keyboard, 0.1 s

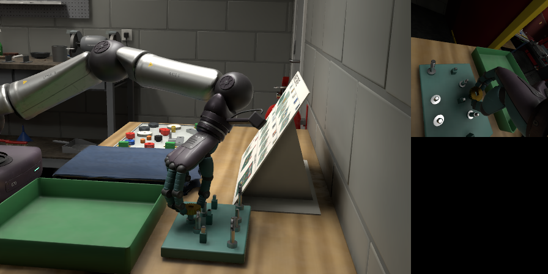R -22 350 894, 0 100 0, -80 0 -61, 30, tips 15 24 124, 23 70 125, 6 69 125, -10 43 56, -22 42 51. Base. Camera 412, 0 24 97, 100 -2 0

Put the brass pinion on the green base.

> x15
